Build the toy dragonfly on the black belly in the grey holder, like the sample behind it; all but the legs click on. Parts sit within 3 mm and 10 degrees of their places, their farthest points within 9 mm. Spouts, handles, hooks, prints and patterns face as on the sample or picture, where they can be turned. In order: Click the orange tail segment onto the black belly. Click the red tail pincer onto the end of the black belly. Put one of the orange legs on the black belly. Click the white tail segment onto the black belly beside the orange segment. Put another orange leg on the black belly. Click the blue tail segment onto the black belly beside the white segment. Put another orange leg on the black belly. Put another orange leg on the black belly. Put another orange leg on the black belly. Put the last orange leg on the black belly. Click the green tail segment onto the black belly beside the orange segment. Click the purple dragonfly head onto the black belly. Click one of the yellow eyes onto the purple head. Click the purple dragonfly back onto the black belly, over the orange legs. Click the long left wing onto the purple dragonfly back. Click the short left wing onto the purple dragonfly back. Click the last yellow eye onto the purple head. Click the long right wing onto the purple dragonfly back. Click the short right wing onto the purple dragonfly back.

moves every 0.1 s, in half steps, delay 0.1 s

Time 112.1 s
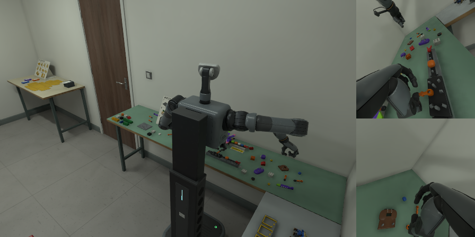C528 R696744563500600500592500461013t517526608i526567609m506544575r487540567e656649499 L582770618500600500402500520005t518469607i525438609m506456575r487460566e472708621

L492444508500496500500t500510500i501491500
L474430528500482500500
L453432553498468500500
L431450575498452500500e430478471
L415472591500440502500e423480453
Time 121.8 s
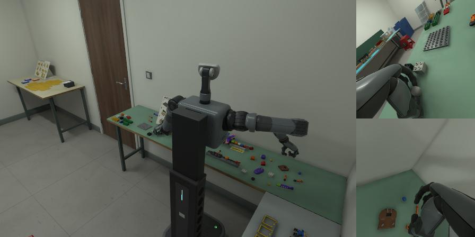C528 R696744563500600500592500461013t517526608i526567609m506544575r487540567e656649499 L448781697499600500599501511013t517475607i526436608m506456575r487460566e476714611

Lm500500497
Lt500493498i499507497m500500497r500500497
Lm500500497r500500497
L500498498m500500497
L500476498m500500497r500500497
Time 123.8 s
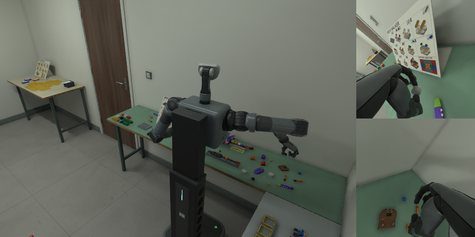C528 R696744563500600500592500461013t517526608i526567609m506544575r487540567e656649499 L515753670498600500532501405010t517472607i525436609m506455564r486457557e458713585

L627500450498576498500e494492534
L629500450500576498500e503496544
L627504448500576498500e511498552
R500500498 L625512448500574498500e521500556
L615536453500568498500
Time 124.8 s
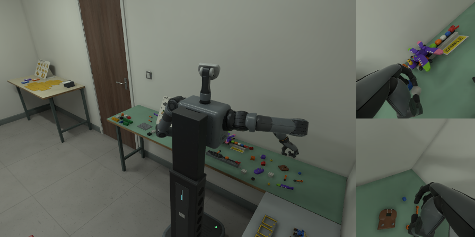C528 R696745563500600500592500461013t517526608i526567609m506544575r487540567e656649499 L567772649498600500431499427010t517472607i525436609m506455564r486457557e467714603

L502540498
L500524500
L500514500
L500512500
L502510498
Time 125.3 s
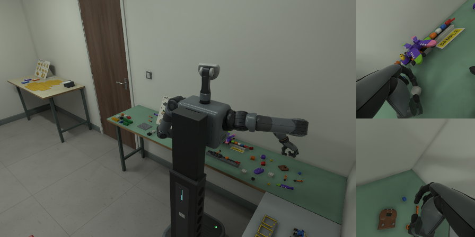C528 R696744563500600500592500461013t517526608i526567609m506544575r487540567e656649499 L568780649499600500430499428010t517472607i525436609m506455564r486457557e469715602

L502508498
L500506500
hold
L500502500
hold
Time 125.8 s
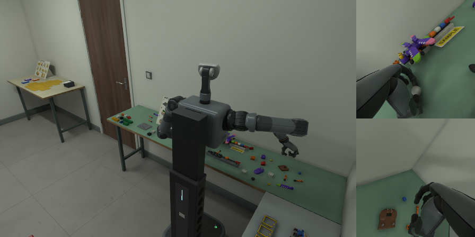C528 R696744563500600500592500461013t517526608i526567609m506544575r487540567e656649499 L568782649499600500430499428010t517472607i525436609m506455564r486457557e470716602

hold
hold
L500502500
L500506500
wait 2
L500504500
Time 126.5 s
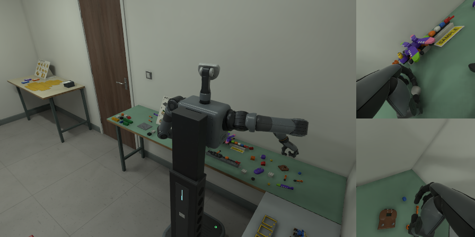C528 R696744563500600500592500461013t517526608i526567609m506544575r487540567e656649499 L568783649499600500430500428010t517472607i525436609m506455564r486457557e470716601

L500508500
hold
R500500500
hold
hold
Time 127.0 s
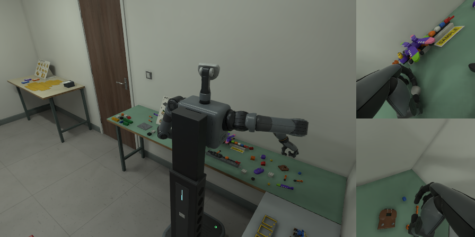C528 R696744563500600500592500461013t517526608i526567609m506544575r487540567e656649499 L568783649500600500430500428010t517472607i525437608m506455564r486457557e470716601

L498506500t501497499i500504498
L498504500t500500501i500500501
Lt500501500i500499500
Lt500502500i500499500
L498502500t500503500i500498500
L498496500t500504500i500497500
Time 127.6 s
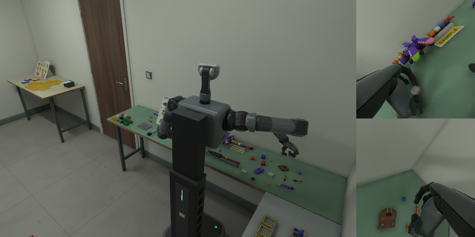C528 R696744563500600500592500461013t517526608i526567609m506544575r487540567e656649499 L568783649500600500430500428011t517473607i526435608m506455564r486457557e470716601

R500500502 L498486500t500507500i501492500m500501504r500501504
L498478500t500505500m500501507r500502506
L498484500t500502500i500496500m500502508r500503507
Lt500500501m500500506r500501506
Lm500500505r500500504
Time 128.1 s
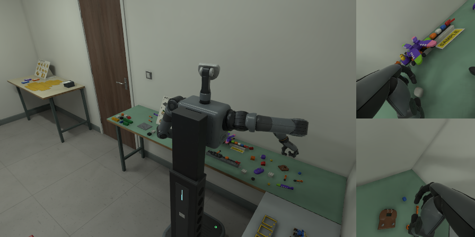C528 R696744563500600500592500461013t517526608i526567609m506544575r487540567e656649499 L568780649499600500430499428021t517480607i526428608m506457570r487459562e469715602

Lm500499503
Lr500500502
hold
L500486500t501499499i500501500
L500464500t501496499i500503499m500500499r500500499e490492514
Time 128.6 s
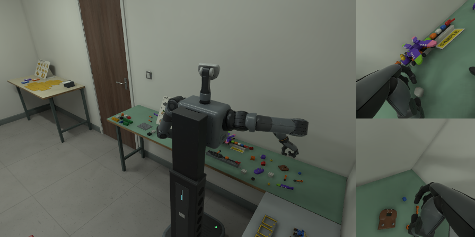C528 R696744563500600500592500461013t517526608i526567609m506544575r487540567e656649499 L568779649499600500430499428021t517480608i526428608m506456575r487460567e469715602

L500446500500510500500t500499499i500501500m500500501r500500499
L500436500500528500500t500496499i500503499m500500499
L500458502500538500500t500501501i500499501m500500501r500500501
L502502500500544500500
R500500498 L502536500498536500500i500499501
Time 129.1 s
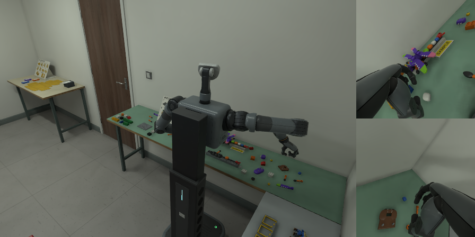C528 R696744563500600500592500461013t517526608i526567609m506544575r487540567e656649499 L568768649499600500417500444017t517477607i526430608m506456574r487460566e464710610

L500546502498522500500t500501500
L500538500500510500500
L500524498
L502510498
L500504500
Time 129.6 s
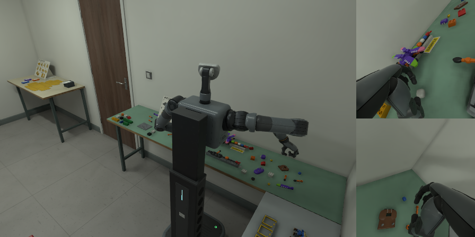C528 R696744563500600500592500461013t517526608i526567609m506544575r487540567e656649499 L568776649499600500410499457019t518478608i526430609m506456575r487460567e464707615

hold
hold
L500504500500514500500
L500508498500528498500
L500510502500530498500
L500512502500522500500
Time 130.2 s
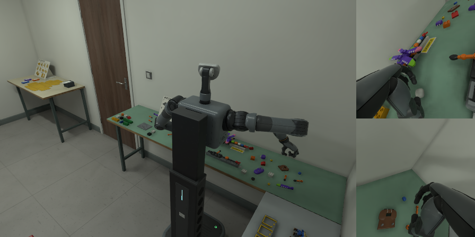C528 R696744563500600500592500461013t517526608i526567609m506544575r487540567e656649499 L568777649500600500406500466019t518478608i526430609m506456575r487460567e464705618

L500514502500512500500
R500500502 L500516498
L500514498
L500512498
L500510500
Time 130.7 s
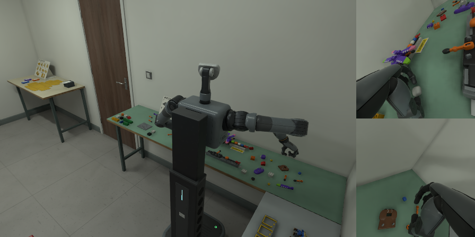C528 R696744563500600500592500461013t517526608i526567609m506544575r487540567e656649499 L568781650500600500403500476019t518478608i526430609m506456575r487460567e465703622

L500510500
hold
R500500498 L500508500
hold
Li500499501
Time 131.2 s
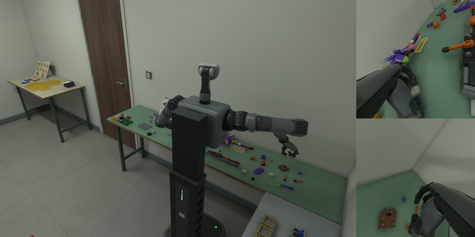C528 R696744563500600500592500461013t517526608i526567609m506544575r487540567e656649499 L568782650500600500403500476019t518478607i526430608m506456575r487460567e466704622

L500506500t500498501i500502501
L500500500t500496501i500504501
L500492500i500505500
Lt500496500i500505500
Lt500497500i500505500
Li500505500
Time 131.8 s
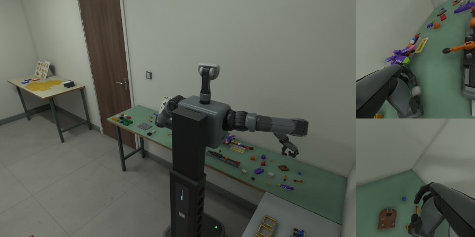C528 R696744563500600500592500461013t517526608i526567609m506544575r487540567e656649499 L569781650500600500403500476013t518475608i526435609m506456575r487460567e465703622

R500500502 L498498500t500498500i500505500
Lt500497500i500505500
Lt500501499i500501499
Lt500497498i500503498m500500499r500500499
Lt501493497i500506496m500500497r500500497
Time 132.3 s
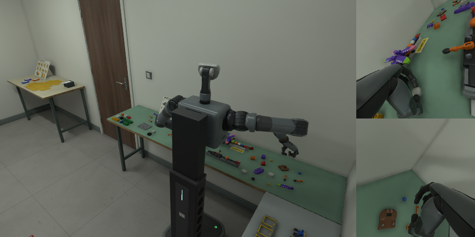C528 R696744563500600500592500461013t517526608i526567609m506544575r487540567e656649499 L568781650500600500403500476008t517473608i525440610m506456575r487460567e465703622

Lt501491497i499508496
Lm500500497r500500497
L500496500t501490496i499510495m500500497r500500497
L500474500m500500497r500500497
L500448498500504500500m500500497r500500497
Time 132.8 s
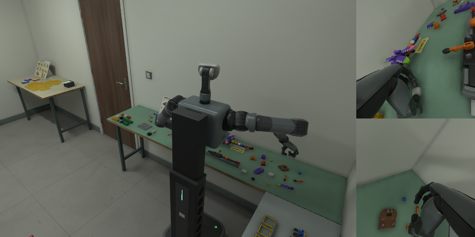C528 R696744563500600500592500461013t517526608i526567609m506544575r487540567e656649499 L568781650500600500403500476008t517472608i525439609m506456571r487460563e465703622

L502424490500510500500m500500497r500500497
L508408480500520500500
R500500498 L517410460500542500500m500500497r500499497
L527424442500562502500
L531448430498572502500m500500497
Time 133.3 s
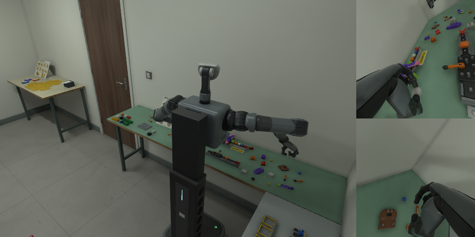C528 R696744563500600500592500461013t517526608i526567609m506544575r487540567e656649499 L571761645501600501400501492008t517472608i525439609m506456567r487459559e462693631

L531470428498576502500r500499499
L533486428498576500500
L533494428500576500500
L533498426500576500500
L533498428498576500500
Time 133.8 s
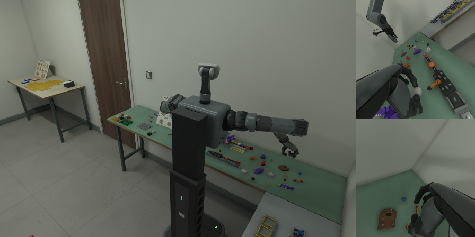C528 R696744563500600500592500461013t517526608i526567609m506544575r487540567e656649499 L581753625500600501421500561008t517472608i525439609m506456564r487458557e481684646

L535498430498576500500
L535500430500576500500
L533502430500574500500
L533504430500574502500
L533510432502572500500
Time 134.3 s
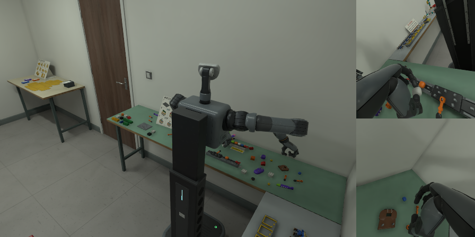C528 R696744563500600500592500461013t517526608i526567609m506544575r487540567e656649499 L590753608501600500472501596008t517472608i525439609m506456564r487458557e502687647

L533520434502570500500
L529536444500562500500
L523548454500550500500
L514552472500530500500
R498498502 L506546488500512500500
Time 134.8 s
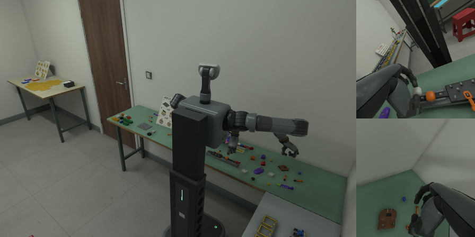C528 R697745563500600500592500461013t517526608i526567609m506544575r487540567e656649499 L598762590500600500533500594008t517472608i525439609m506456564r487458557e531690635

L500532498
L500516500500500498500
hold
hold
L500500500
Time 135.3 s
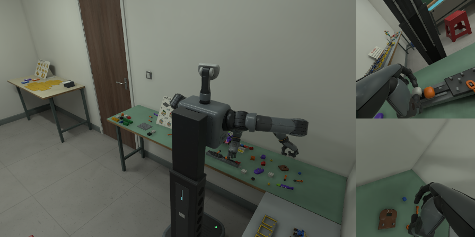C528 R696744563500600500592500461013t517526608i526567609m506544575r487540567e656649499 L599768590500600500536500593008t517472608i525439609m506456564r487458557e532692633

R500500498
hold
L502504502500498500500
L506510504500496500500
L506510504500496500500
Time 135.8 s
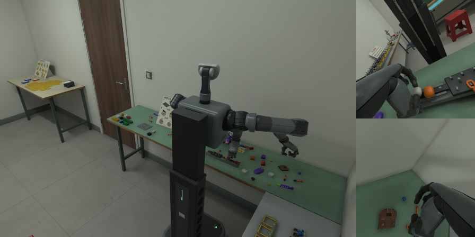C528 R696744563500600500592500461013t517526608i526567609m506544575r487540567e656649499 L599769590500600500535500594008t517472608i525439609m506456564r487458557e532692633

hold
L500504498
L500506494
L500508494
L502506494
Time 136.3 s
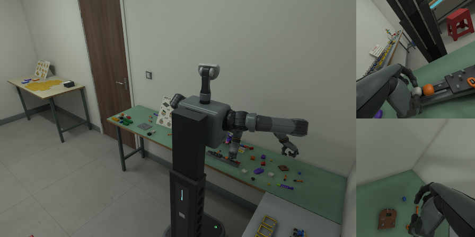C528 R696744563500600500592500461013t517526608i526567609m506544575r487540567e656649499 L600771590500600500533500594008t517472608i525439609m506456564r487458557e533693632

L500506498
L500506502
L498508502
hold
R500500502 L498506502
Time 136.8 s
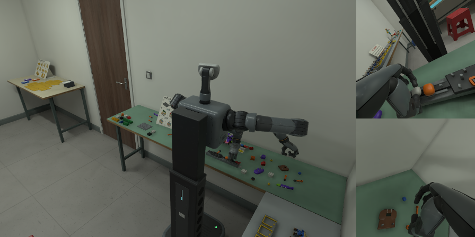C528 R696744563500600500592500461013t517526608i526567609m506544575r487540567e656649499 L600772589500600500533500594007t517472608i525439609m506456564r487458557e533693631

hold
hold
hold
L498502502
L498496502e500492506
L498492502
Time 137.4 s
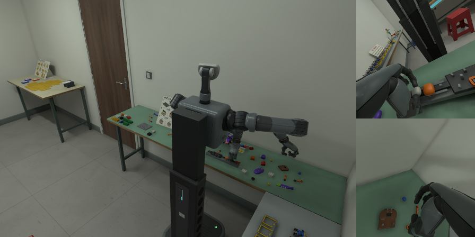C528 R696744563500600500592500461013t517526608i526567609m506544575r487540567e656649499 L600772589500600500533500594007t517471608i525440609m506456564r487458557e533693631

L500488502
L500490500
L500492500
hold
R500500498
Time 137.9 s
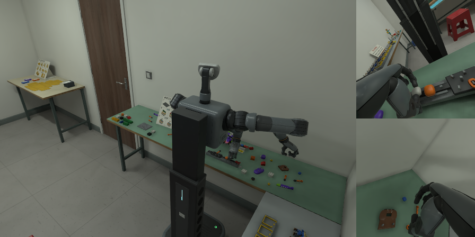C528 R696744563500600500592500461013t517526608i526567609m506544575r487540567e656649499 L600770590500600500533500594007t517471608i525440609m506456564r487458557e533692633

L500500498
hold
hold
hold
L496504502500506500500
L496508504500510500500
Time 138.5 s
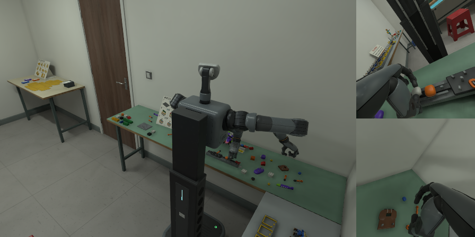C528 R696744563500600500592500461013t517526608i526567609m506544575r487540567e656649499 L600770589500600500534500594007t517471608i525440609m506456564r487458557e533692633

L498510502
L500510498
L500508494
L500506494
L500506498
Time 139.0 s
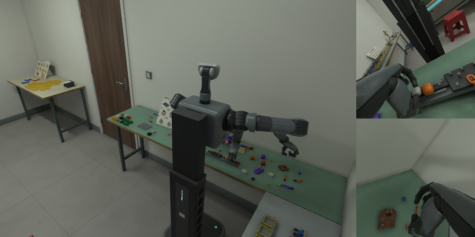C528 R696744563500600500592500461013t517526608i526567609m506544575r487540567e656649499 L600772589500600500537500593007t517472608i525440609m506456564r487458557e534692631

L500508498
L500506498
L500504498
hold
hold
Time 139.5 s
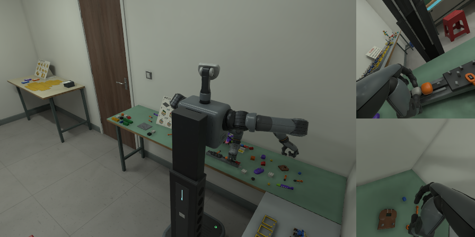C528 R696744563500600500592500461013t517526608i526567609m506544575r487540567e656649499 L600773589500600500538500593007t517472608i525440609m506456564r487458557e534693631

hold
Lt501495498i499505497
Lt499500500i500501500
Lt500501500i500499500
Lt500502500i500498500
Lt500503500i500497500
Lt500504500i500496500
Lt500506501i501493500m500500504r500501504
